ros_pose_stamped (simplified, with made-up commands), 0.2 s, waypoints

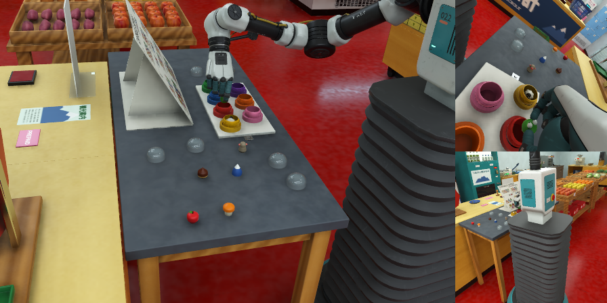R 439 -401 880, 0 0 -100, 25 97 0, 9, tips 18 30 107, 18 63 109, 6 45 63, -10 42 56, -22 41 51. Base. Camera 865 702 1463, -32 -78 -55, -94 34 5
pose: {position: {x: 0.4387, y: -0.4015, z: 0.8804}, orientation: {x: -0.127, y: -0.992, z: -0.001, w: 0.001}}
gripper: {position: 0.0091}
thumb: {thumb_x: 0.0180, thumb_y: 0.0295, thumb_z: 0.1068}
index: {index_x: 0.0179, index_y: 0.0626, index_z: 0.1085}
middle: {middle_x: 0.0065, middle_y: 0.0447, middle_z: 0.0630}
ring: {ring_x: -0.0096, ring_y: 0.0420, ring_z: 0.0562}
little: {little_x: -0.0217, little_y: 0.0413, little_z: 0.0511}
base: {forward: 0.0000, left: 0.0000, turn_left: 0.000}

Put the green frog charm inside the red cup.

pose: {position: {x: 0.4385, y: -0.4021, z: 0.8676}, orientation: {x: -0.128, y: -0.992, z: -0.001, w: 0.001}}
gripper: {position: 0.0000}
thumb: {thumb_x: 0.0173, thumb_y: 0.0325, thumb_z: 0.1050}
index: {index_x: 0.0189, index_y: 0.0568, index_z: 0.1059}
middle: {middle_x: 0.0065, middle_y: 0.0445, middle_z: 0.0632}
ring: {ring_x: -0.0106, ring_y: 0.0419, ring_z: 0.0558}
little: {little_x: -0.0214, little_y: 0.0413, little_z: 0.0510}
base: {forward: 0.0001, left: 0.0000, turn_left: 0.000}
